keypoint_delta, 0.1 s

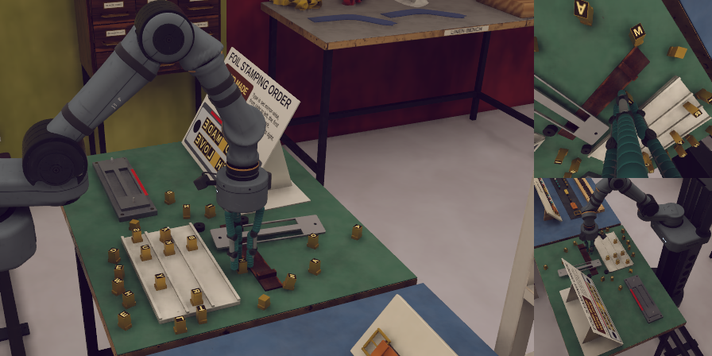R -34 840 1230, -1 100 -1, 33 0 -94, 21. Base. Camera 853, 1 47 88, 100 -2 0

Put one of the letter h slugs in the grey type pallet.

R499497501502500498499500507 B500500500
